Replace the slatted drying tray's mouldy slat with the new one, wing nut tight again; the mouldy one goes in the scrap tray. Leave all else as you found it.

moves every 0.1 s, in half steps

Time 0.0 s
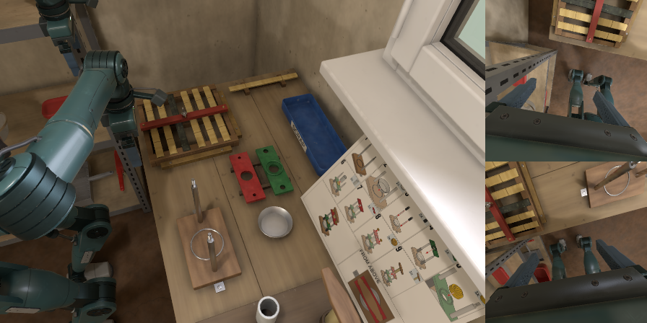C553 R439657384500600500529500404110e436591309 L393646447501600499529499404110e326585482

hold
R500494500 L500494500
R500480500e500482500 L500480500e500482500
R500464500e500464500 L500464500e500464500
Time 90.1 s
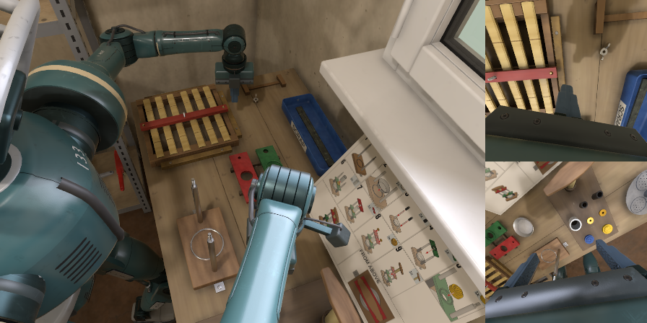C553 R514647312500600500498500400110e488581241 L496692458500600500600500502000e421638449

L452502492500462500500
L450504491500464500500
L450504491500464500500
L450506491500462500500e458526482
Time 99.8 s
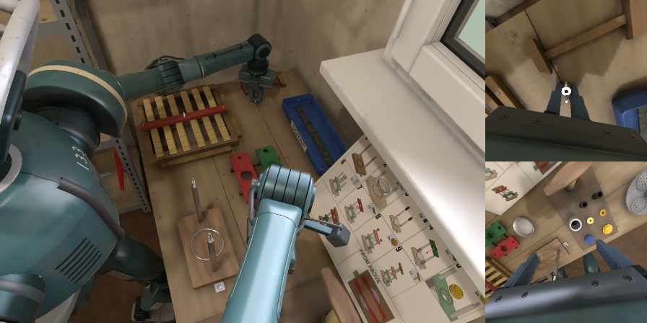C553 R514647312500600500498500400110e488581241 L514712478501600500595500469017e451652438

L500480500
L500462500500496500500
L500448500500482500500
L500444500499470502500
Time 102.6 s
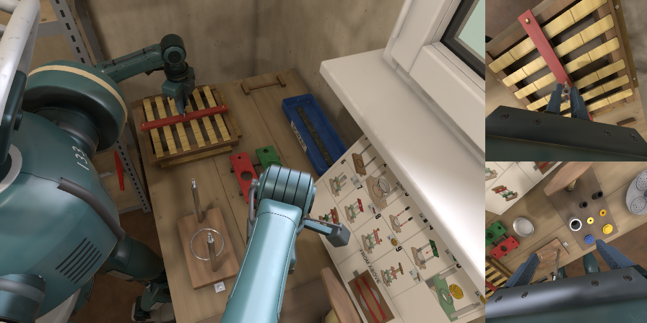C553 R514647312500600500498500400110e488581241 L456695450500600499539501592017e386656429

L500500500
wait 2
L501502498
L501506498
L502510496
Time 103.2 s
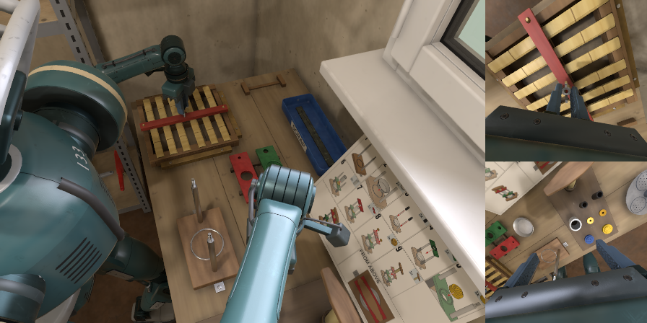C553 R514647312500600500498500400110e488581241 L456696450500600499539500592017e386656429

L501512498
L500510500
L500508500
L500508500
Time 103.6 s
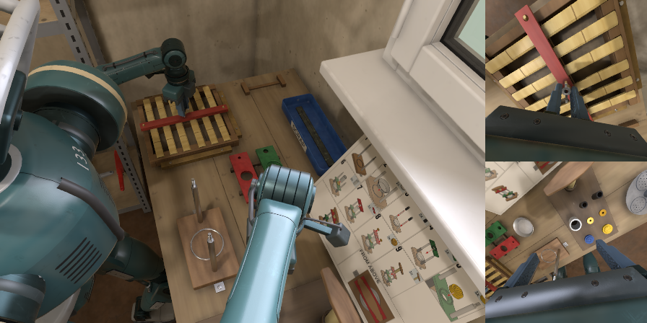C553 R514647312500600500498500400110e488581241 L456698450500600500539500592017e386657428

L501512498
L501510498
L500508500
L500508500
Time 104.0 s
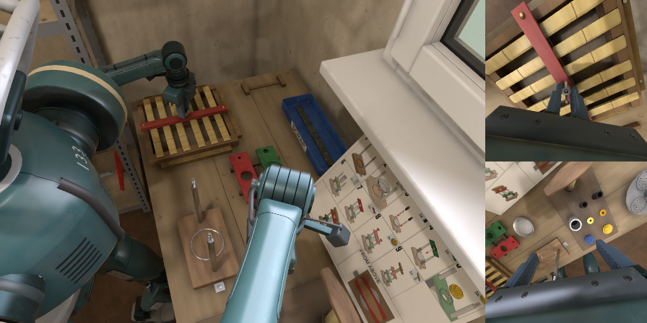C553 R514647312500600500498500400110e488581241 L456700450500600500539500592017e386657428

L501506498
hold
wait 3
L500504500500542500500
L500504500500586500500
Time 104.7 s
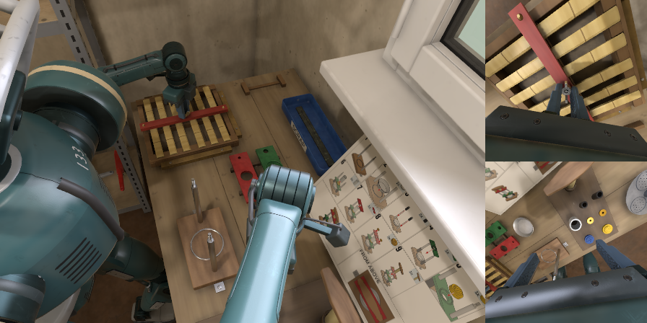C553 R514647312500600500498500400110e488581241 L456700450500600500549500587017e385656428

L500504500500604500500e489458521
L500504500500606500500
L500504500500606500500e497486505
L502504501500606500500e502498501
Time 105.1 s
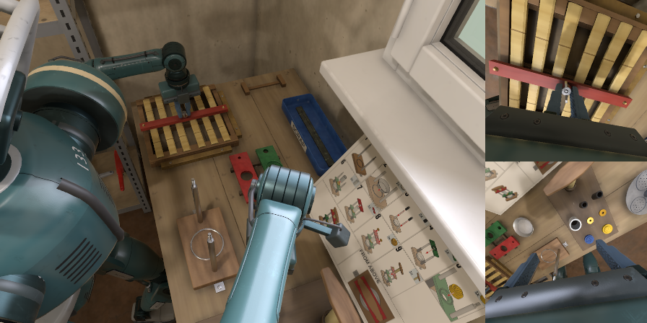C553 R514647312500600500498500400110e488581241 L456700450500600500596500528017e383650431

L502502501500606500500e503502499
L502502501500606500500e501506498
L503502499500606500500e502502501
L503502499500606500500e502500501
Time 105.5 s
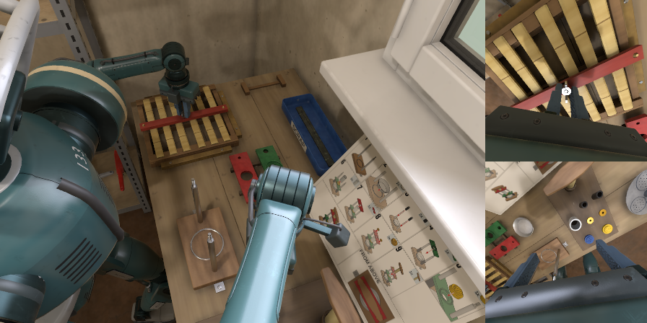C553 R514647312500600500498500400110e488581241 L456700450500600500589500454017e383651431

L503502499500608500500e502498501
L503502499500608500500e502500501
L503502499500608500500e501498503
L503502499500608500500e502500501
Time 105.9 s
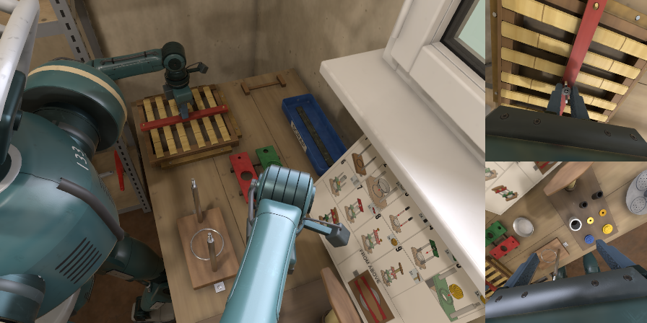C553 R514647312500600500498500400110e488581241 L456700450500600499530499405017e383650431

L503502499500606500500e502498501
L503502499500606500500e504506497
L503502499500606500500e502500501
L501502498500608500500e503504499
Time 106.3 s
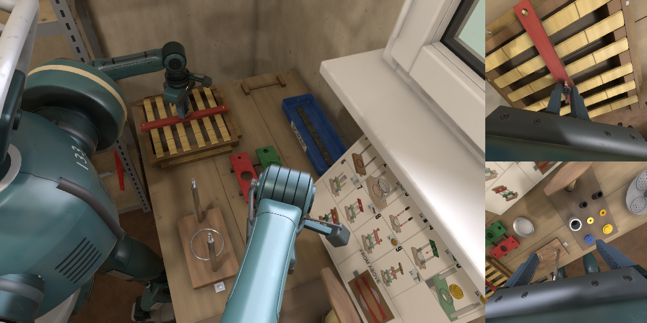C553 R514647312500600500498500400110e488581241 L456700450500600499456500410017e384650431

L501502498500608500500
L501502498500608500500e502500501
L501502498500608500500e502498501
L501502498500606500500e501504498
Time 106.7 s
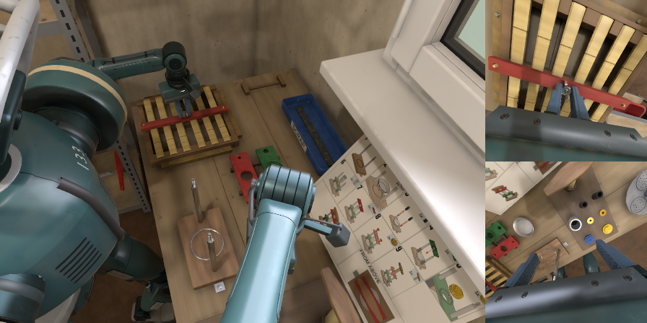C553 R514647312500600500498500400110e488581241 L456700450500600499405500467017e384650431

L501502498500608500500e499496502
L501502498500608500512e501504498
L499502497500608500500e499496502
L500500500500590500500e500508496
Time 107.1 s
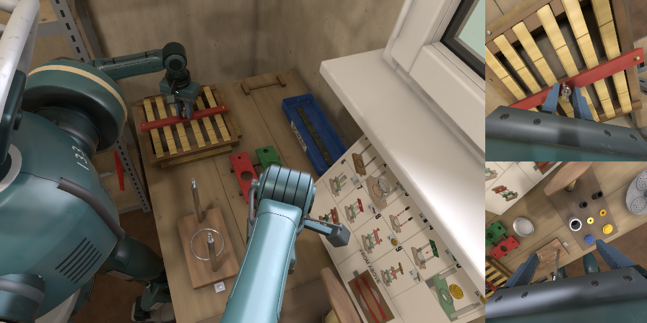C553 R514647312500600500498500400110e488581241 L456700450500600499410500544029e384650431

L500498500500516500500
L500500500500436500535e509540480
L499500502500398500500
L500500500500388500500
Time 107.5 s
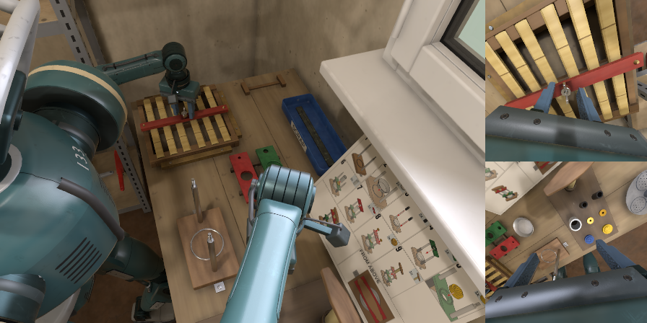C553 R514647312500600500498500400110e488581241 L456700450500600499405500530042e385657428

L500500500500388500500e507518490
L500500500500388500500e501502498
L500500500500388500500e499498502
L500500500500390500500e499498502
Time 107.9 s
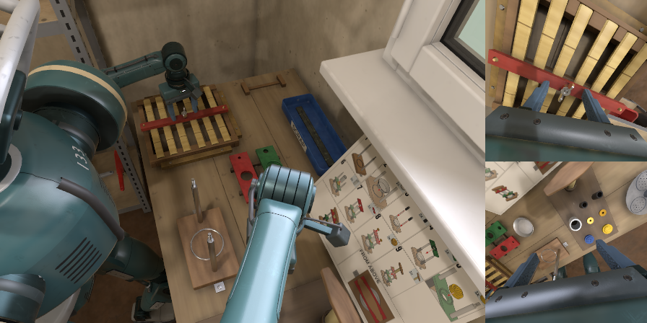C553 R514647312500600500498500400110e488581241 L456700450500600499419500441064e386659427

L500500500500388500500e499498502
L500500500500390500500e504504497
L500500500500388500500e503502499
L500502500500388500500e499496502
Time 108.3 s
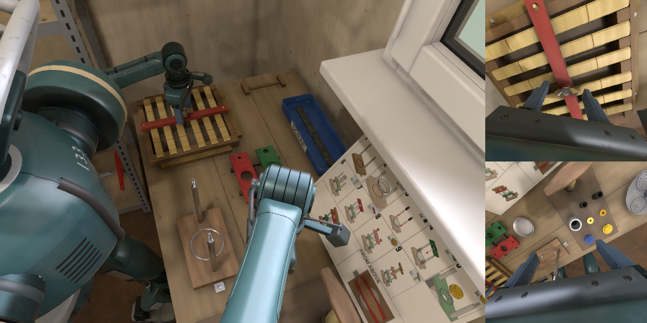C553 R514647312500600500498500400110e488581241 L456700450500600499477500403064e386660426

L500500500500388500500e500500500
L500500500500388500465e500500500
L500500500500388500500e499496502
L500500500500396500500e500498500
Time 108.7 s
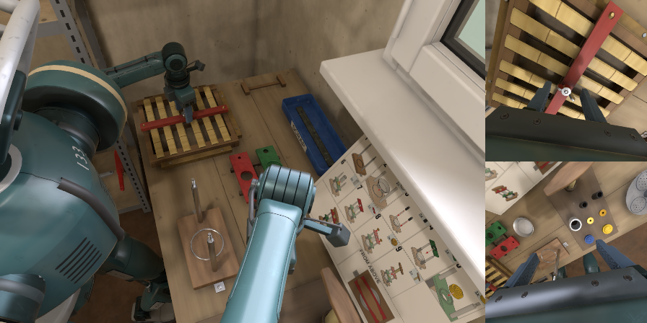C553 R514647312500600500498500400110e488581241 L456700450500600500564500423052e386659427

L500500500500432500500
hold
hold
hold
hold
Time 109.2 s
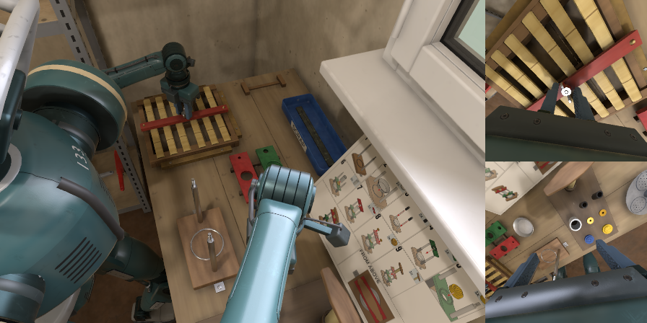C553 R514647312500600500498500400110e488581241 L456700450500600500584500446029e386660426

hold
L500500500500546500500
L500500500498592499500
L500500500498610499500
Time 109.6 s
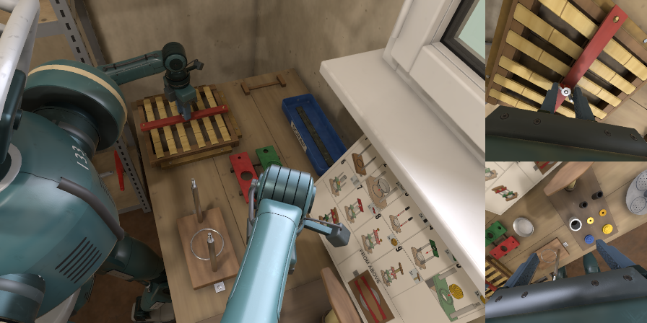C553 R514647312500600500498500400110e488581241 L456700450500600499554499416029e385656428

L500500500500610500500
L500500500500612500500e494474515
L500500500500612500500e498486508
L500500500500612500500e500502500
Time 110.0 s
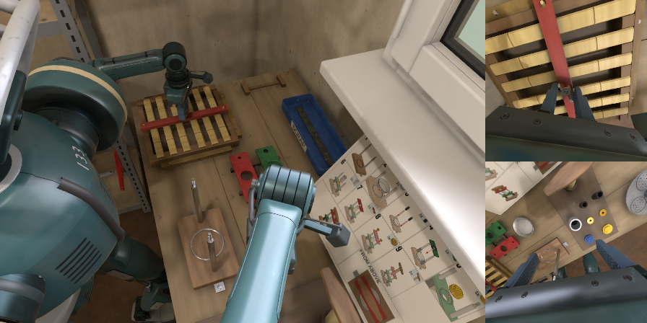C553 R514647312500600500498500400110e488581241 L456700450500600499486499401029e384650431

L500500500500614500500
L500500500500612500500e500500500
L500500500500610500500e501504498
L500500500500610500500e500506496
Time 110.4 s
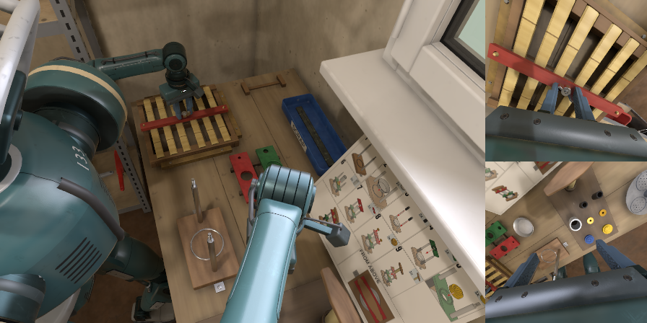C553 R514647312500600500498500400110e488581241 L456700450500600499412499452029e384650431

L500500500500612500500e499496502
L500500500500612500500e497498501
L500500500500610500500e499504497
L500500500500612500500e498500499
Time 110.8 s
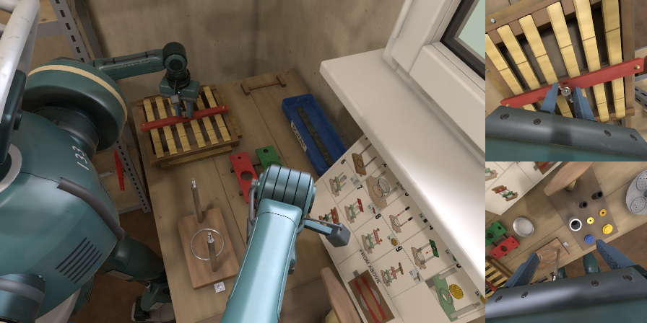C553 R514647312500600500498500400110e488581241 L456700450500600499405500532029e384650431

L500500500498598499500
L500500500500520500500
L500500500500438500535
L500500500500398500500
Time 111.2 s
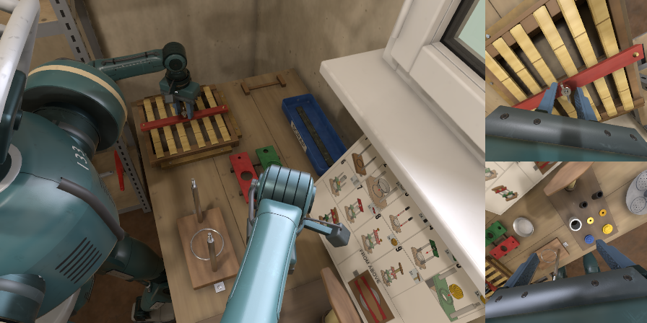C553 R514647312500600500498500400110e488581241 L456700450500600499405500530039e384651431

L500500500500390500500
L500500500500386500500e514548474
L500500500500388500500e511532483
L500500500500390500500e506512494
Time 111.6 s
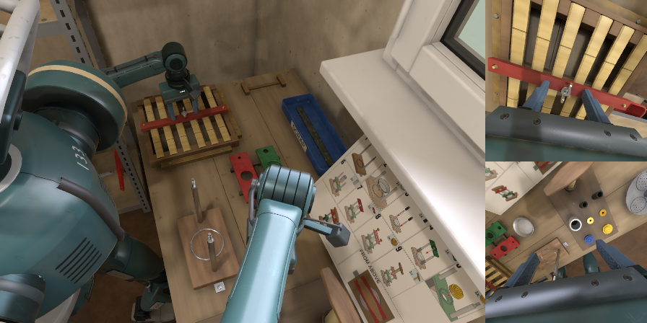C553 R514647312500600500498500400110e488581241 L456700450500600499413500450064e386659427

L500500500502388501500e500500500
L500500500500388500500e499498502
L500500500500390500500e499498502
L500500500500388500500e499498502
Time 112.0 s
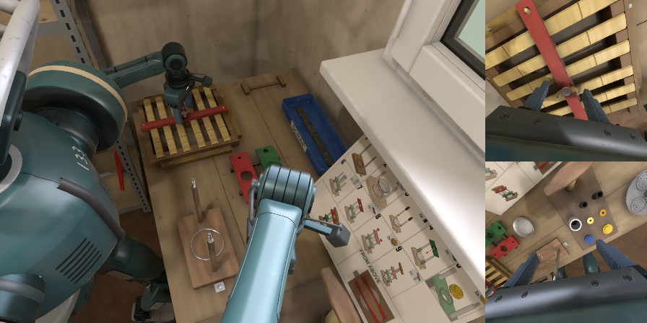C553 R514647312500600500498500400110e488581241 L456700450500600500478500402064e386659427

L500500500500388500500e500498500
L500500500500390500500e502504496
L500500500500390500465e501502498
L500500500500388500500e498496504
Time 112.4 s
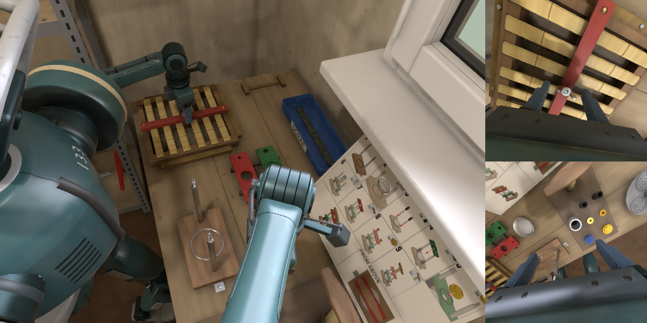C553 R514647312500600500498500400110e488581241 L456700450500600500557500418057e386659426

L500500500500396500500e499498502
L500500500498436499500
L500500500498476499500
hold
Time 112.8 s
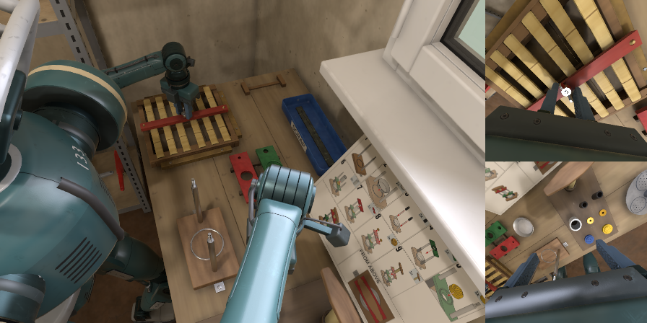C553 R514647312500600500498500400110e488581241 L456700450500600499584499446029e386660426

hold
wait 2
L500500500500546500500
L500500500500592500500
L500500500500610500500
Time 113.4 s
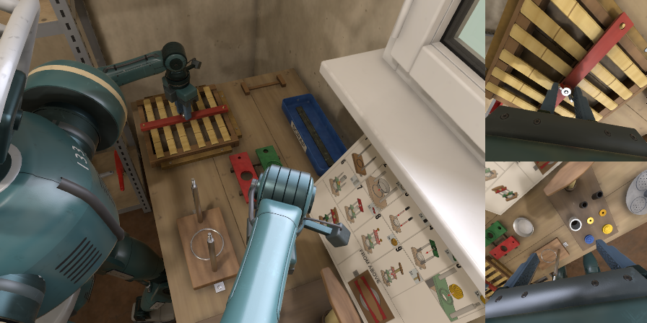C553 R514647312500600500498500400110e488581241 L456700450500600499562499421029e385656428

L500500500500610500500
L500500500500610500500e493474512
L500500500500612500500e496486507
L500500500500614500500e500500500
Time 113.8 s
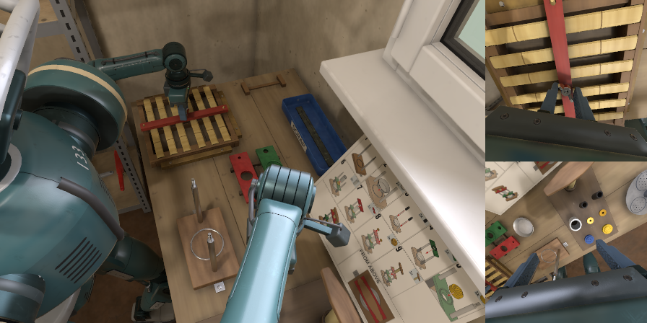C553 R514647312500600500498500400110e488581241 L456700450500600499485499401029e384650431

L500500500500612500500e499496502
L500500500500610500500e498500499
L500500500500614500500e500502500
L500500500500610500500e501506498
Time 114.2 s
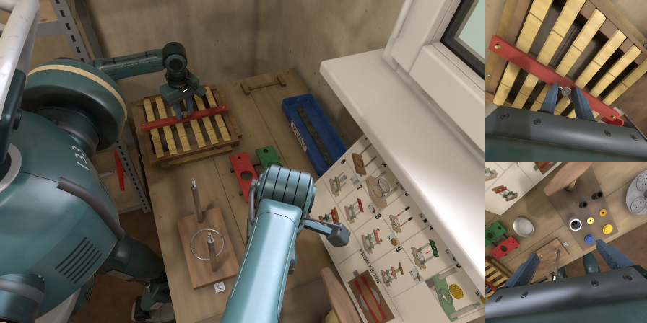C553 R514647312500600500498500400110e488581241 L456700450500600499417499444029e384650431

L500500500500610500500e499496502
L500500500500612500500e497496501
L500500500500612500500e498502499
L500500500500612500500e498502499
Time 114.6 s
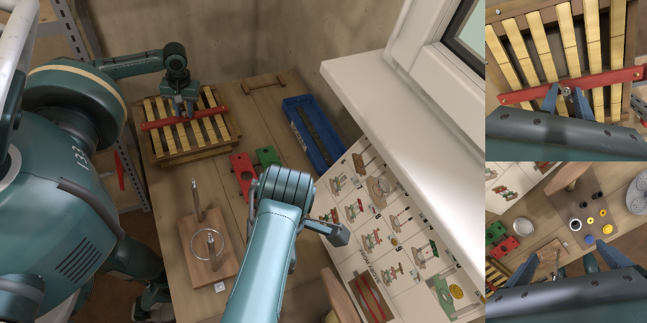C553 R514647312500600500498500400110e488581241 L456700450500600499401500512029e384650431

L500500500500598500500
L500500500500522500500
L500500500500438500535
L500500500500396500500
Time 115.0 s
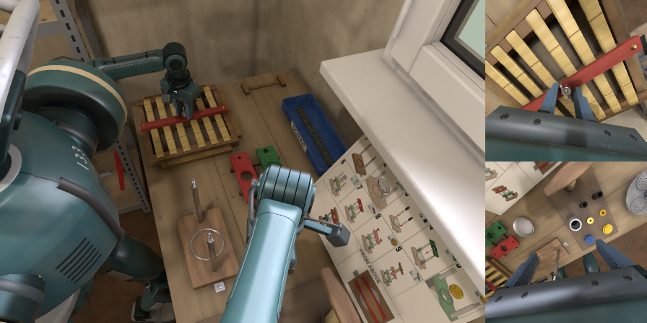C553 R514647312500600500498500400110e488581241 L456700450500600499408500540033e384651431

L500500500500388500500
L500500500500386500500
L500500500500386500500e510532482
L500500500500388500500e505514491
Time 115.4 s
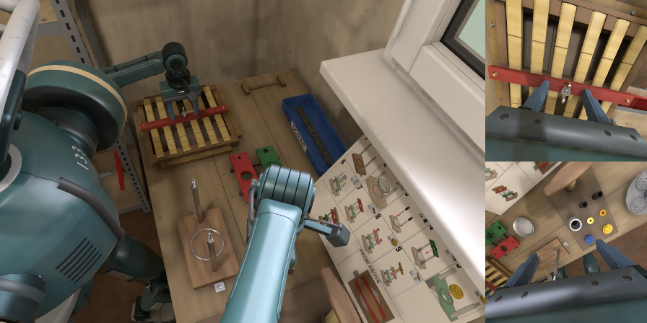C553 R514647312500600500498500400110e488581241 L456700450500600499409500459064e386659427

L500500500500388500500e500500500
L500500500500390500500e499498502
L500500500500390500500e500498500
L500498500500390500500e500498500
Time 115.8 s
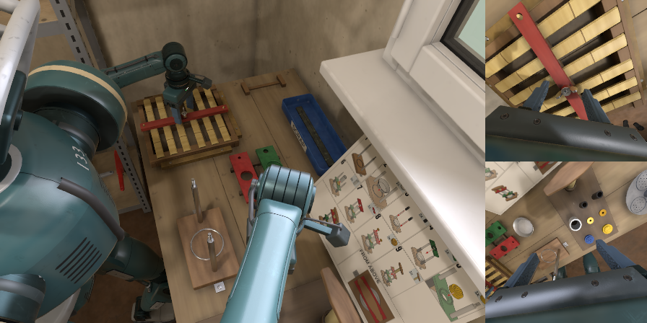C553 R514647312500600500498500400110e488581241 L456700450500600499468499405064e386659427

L500500500500388500500e499498502
L500500500500388500500e501506498
L500500500500390500465e500502500
L500500500500388500500e499494502
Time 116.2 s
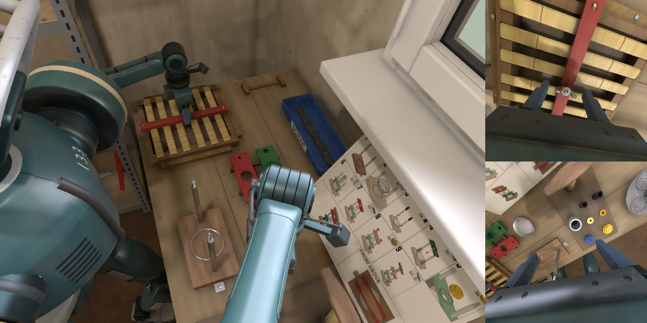C553 R514647312500600500498500400110e488581241 L456700450500600499538499408064e386660427

L500500500500396500500e500498500
L500500500500436500500
L500500500500476500500
hold
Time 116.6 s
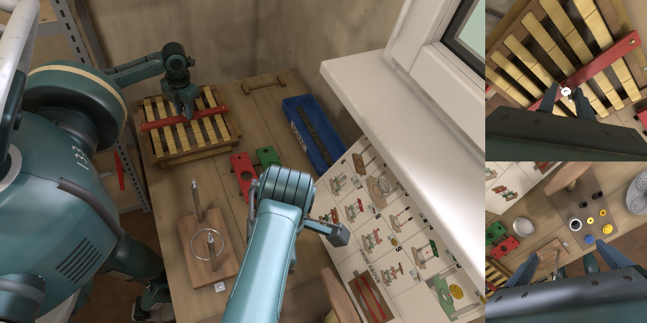C553 R514647312500600500498500400110e488581241 L456700450500600500584500446029e386660426

hold
hold
hold
L500500500500546500500
L500500500500592500500
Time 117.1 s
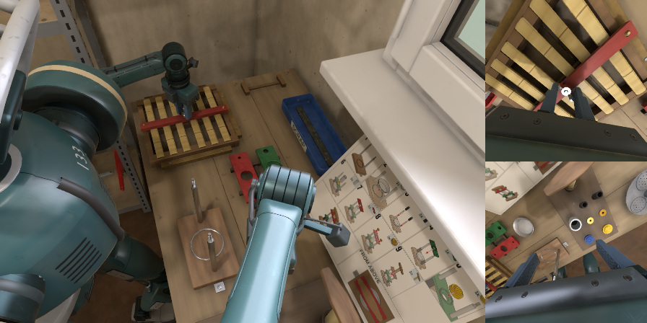C553 R514647312500600500498500400110e488581241 L456700450500600500570500428030e386659427

L500500500500612500500
L500500500500610500500
L500500500500610500500e495474513
L500500500500612500500e498486508
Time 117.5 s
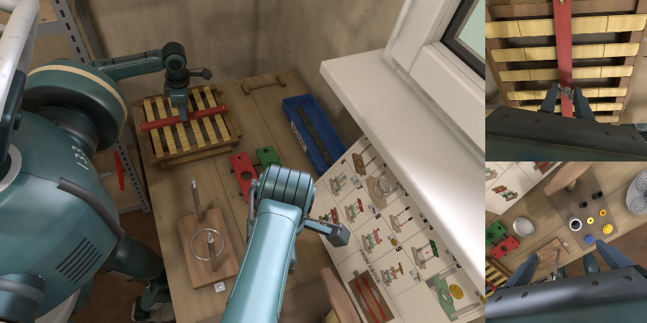C553 R514647312500600500498500400110e488581241 L456700450501600499495499400030e384651431

L500500500500610500500e502500501
L500500500500612500500e501496503
L500500500500610500500e502500501
L500500500500610500500e502500501
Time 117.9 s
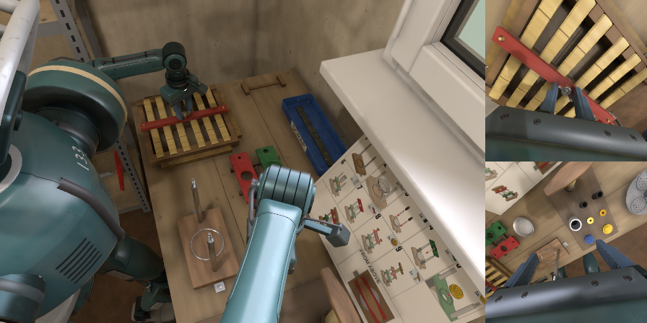C553 R514647312500600500498500400110e488581241 L456700450500600499431500428030e384650431

L500500500500612500500e501504498
L500500500500612500500e499496502
L500500500500614500500e500498500
L500500500500612500500e501504498
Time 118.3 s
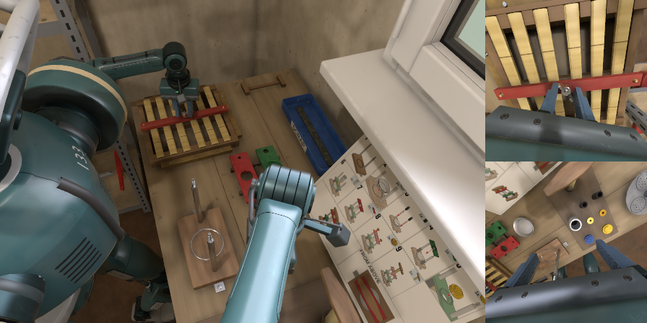C553 R514647312500600500498500400110e488581241 L456700450500600499400500502030e384650431

L500500500500612500500e500500500
L500500500500596500500
L500500500500522500500
L500500500500438500535
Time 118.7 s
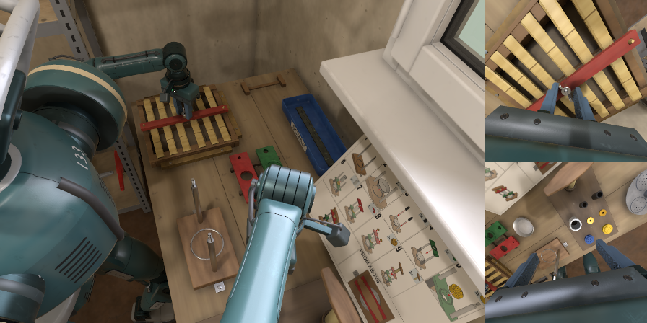C553 R514647312500600500498500400110e488581241 L456700450500600499413500548029e384649432

L500500500500394500500
L500500500500388500500
L500500500500388500500
L500500500502388501500e508526486
